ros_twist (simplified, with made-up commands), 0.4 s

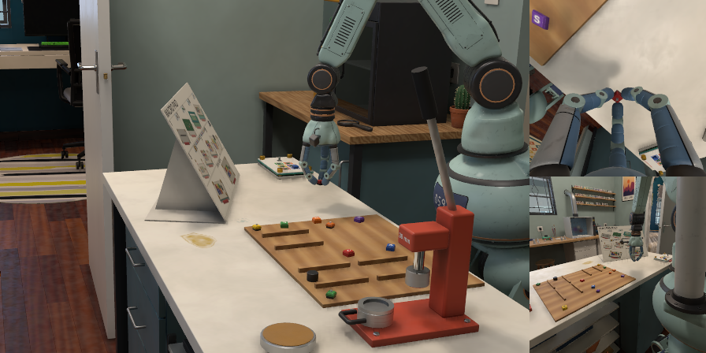R 344 -149 75, 0 1 -100, 43 -90 -1, 15, tips 0 -15 147, 13 7 147, -14 8 146. Base. Camera 1094 1587 590, -32 -91 -26, -95 32 2

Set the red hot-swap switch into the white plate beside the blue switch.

twist: {linear: {x: -0.019, y: -0.261, z: 0.005}, angular: {x: -0.01, y: 0.00, z: -0.21}}
gripper: {position: 0.001}
thumb: {thumb_x: 0.000, thumb_y: 0.000, thumb_z: 0.000}
index: {index_x: 0.000, index_y: 0.000, index_z: 0.000}
middle: {middle_x: 0.000, middle_y: 0.000, middle_z: 0.000}
cmd_vel: {linear: {x: 0.000, y: 0.000}, angular: {z: 0.000}}
